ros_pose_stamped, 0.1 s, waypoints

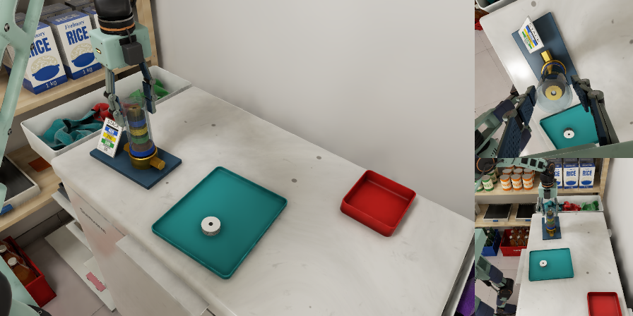R 454 320 167, 0 -1 -100, 100 -9 0, 66. Base. Camera 97 -269 605, 58 48 -66, 65 -76 3
pose: {position: {x: 0.4536, y: 0.3204, z: 0.1665}, orientation: {x: 0.738, y: 0.675, z: -0.003, w: 0.004}}
gripper: {position: 0.0662}
base: {forward: 0.0000, left: 0.0000, turn_left: 0.000}

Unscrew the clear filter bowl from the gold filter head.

pose: {position: {x: 0.4537, y: 0.3202, z: 0.1663}, orientation: {x: 0.929, y: 0.369, z: -0.001, w: 0.004}}
base: {forward: -0.0003, left: 0.0004, turn_left: 0.000}
